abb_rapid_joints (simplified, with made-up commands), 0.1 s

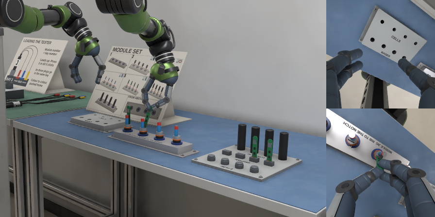R joints -27 23 55 -23 -87 -103, 485 -19 112, -40 11 -91, -54 77 33, 0, tips 0 -3 144, 12 6 146, -12 4 145. L joints 21 2 92 40 -89 96, 485 300 167, 1 1 -100, 43 -90 0, 60, tips 0 39 146, 12 -38 147, -12 -38 147. Torso joints 836. Base. Camera -533 -1002 388, 72 66 -20, 68 -73 2
T_ROB_R: MoveAbsJ [-27.0,22.9,55.2,-22.8,-87.4,-102.8], v10, fine, tool0;
T_ROB_R: g_MoveTo 0.0;
T_ROB_R: Set_thumb [0.0,-3.2,143.6];
T_ROB_R: Set_index [11.5,5.8,145.8];
T_ROB_R: Set_middle [-11.5,3.5,145.2];
T_ROB_L: MoveAbsJ [20.7,1.9,92.3,39.5,-89.4,96.0], v10, fine, tool0;
T_ROB_L: g_MoveTo 59.8;
T_ROB_L: Set_thumb [0.0,38.9,145.6];
T_ROB_L: Set_index [11.5,-38.1,146.8];
T_ROB_L: Set_middle [-11.5,-38.0,146.6];
Set_torso [835.6];
Set_base [0.0,0.0,0.0];

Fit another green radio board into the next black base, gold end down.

T_ROB_R: MoveAbsJ [-29.8,18.3,62.8,-26.7,-87.3,-99.4], v400, fine, tool0;
T_ROB_R: Set_thumb [0.0,4.5,139.8];
T_ROB_R: Set_index [11.5,-1.2,142.8];
T_ROB_R: Set_middle [-11.5,-1.8,142.6];
T_ROB_L: MoveAbsJ [20.7,2.0,92.3,39.5,-89.4,96.0], v10, fine, tool0;
T_ROB_L: g_MoveTo 60.1;
T_ROB_L: Set_thumb [0.0,38.7,145.4];
T_ROB_L: Set_index [11.5,-38.5,146.7];
T_ROB_L: Set_middle [-11.5,-37.3,146.9];
Set_base [0.1,0.1,0.0];
